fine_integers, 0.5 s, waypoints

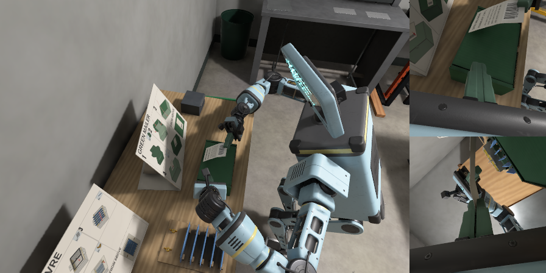R 456 215 1028, -10 99 -7, -41 -11 -91, 0. L 456 382 1008, 35 -74 -57, -91 -41 -2, 0. Base. Camera 269 843 1833, 27 -59 -76, -90 -44 2
45587,21522,102787,-16354,2726,4019,24,45563,38224,100847,20256,-13270,10757,0,0,0,0

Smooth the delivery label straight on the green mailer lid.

45881,21757,101664,-16491,3449,4863,0,46546,36692,100104,20256,-13265,10752,5,4,8,1
